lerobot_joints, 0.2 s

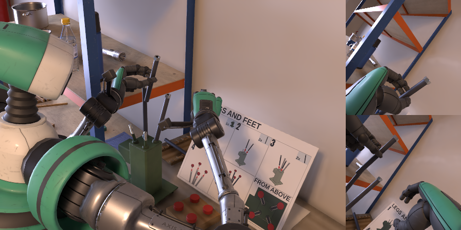R joints 61 77 -45 131 53 -21 37, 532 -124 345, 53 47 -70, 58 41 71, 44, tips 15 17 124, 24 76 125, 6 76 125, -10 40 67, -21 39 60. L joints 52 6 -57 134 -53 -103 111, 479 15 433, 94 -33 -12, -35 -89 -29, 10, tips 15 -32 125, 24 -58 125, 6 -57 125, -10 -43 56, -22 -42 51. Torso joints 183. Base. Camera -284 -741 897, 66 58 -48, 66 -75 1
{"right_j1.pos": 61.1, "right_j2.pos": 76.6, "right_j3.pos": -44.8, "right_j4.pos": 130.9, "right_j5.pos": 52.9, "right_j6.pos": -21.0, "right_j7.pos": 36.9, "right_grip.pos": 46, "right_thumb_x.pos": 15.1, "right_thumb_y.pos": 17.1, "right_thumb_z.pos": 124.0, "right_index_x.pos": 23.7, "right_index_y.pos": 76.2, "right_index_z.pos": 125.4, "right_middle_x.pos": 6.1, "right_middle_y.pos": 76.4, "right_middle_z.pos": 124.9, "right_ring_x.pos": -9.7, "right_ring_y.pos": 40.2, "right_ring_z.pos": 66.5, "right_little_x.pos": -21.2, "right_little_y.pos": 39.0, "right_little_z.pos": 59.8, "left_j1.pos": 51.5, "left_j2.pos": 5.6, "left_j3.pos": -56.7, "left_j4.pos": 133.5, "left_j5.pos": -52.9, "left_j6.pos": -102.6, "left_j7.pos": 111.5, "left_grip.pos": 11, "left_thumb_x.pos": 14.7, "left_thumb_y.pos": -32.4, "left_thumb_z.pos": 124.8, "left_index_x.pos": 24.0, "left_index_y.pos": -57.6, "left_index_z.pos": 125.2, "left_middle_x.pos": 5.8, "left_middle_y.pos": -57.4, "left_middle_z.pos": 125.4, "left_ring_x.pos": -10.4, "left_ring_y.pos": -43.2, "left_ring_z.pos": 55.9, "left_little_x.pos": -22.0, "left_little_y.pos": -42.0, "left_little_z.pos": 50.9, "t1.pos": 183.3, "forward.pos": 0.0, "left.pos": 0.0, "turn_left.pos": 0.0}

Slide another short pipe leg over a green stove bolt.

{"right_j1.pos": 61.1, "right_j2.pos": 76.6, "right_j3.pos": -44.8, "right_j4.pos": 130.9, "right_j5.pos": 52.9, "right_j6.pos": -21.1, "right_j7.pos": 36.9, "right_grip.pos": 46, "right_thumb_x.pos": 15.2, "right_thumb_y.pos": 16.8, "right_thumb_z.pos": 124.0, "right_index_x.pos": 23.7, "right_index_y.pos": 76.4, "right_index_z.pos": 125.4, "right_middle_x.pos": 6.1, "right_middle_y.pos": 76.5, "right_middle_z.pos": 124.9, "right_ring_x.pos": -9.8, "right_ring_y.pos": 40.9, "right_ring_z.pos": 66.1, "right_little_x.pos": -20.6, "right_little_y.pos": 38.6, "right_little_z.pos": 59.3, "left_j1.pos": 45.8, "left_j2.pos": 0.2, "left_j3.pos": -67.7, "left_j4.pos": 129.7, "left_j5.pos": -73.2, "left_j6.pos": -106.6, "left_j7.pos": 117.6, "left_grip.pos": 0, "left_thumb_x.pos": 16.1, "left_thumb_y.pos": -42.6, "left_thumb_z.pos": 121.3, "left_index_x.pos": 22.6, "left_index_y.pos": -53.6, "left_index_z.pos": 123.6, "left_middle_x.pos": 5.6, "left_middle_y.pos": -52.5, "left_middle_z.pos": 123.3, "left_ring_x.pos": -10.6, "left_ring_y.pos": -43.5, "left_ring_z.pos": 55.8, "left_little_x.pos": -21.6, "left_little_y.pos": -42.0, "left_little_z.pos": 50.8, "t1.pos": 182.8, "forward.pos": 0.0, "left.pos": 0.0, "turn_left.pos": 0.0}
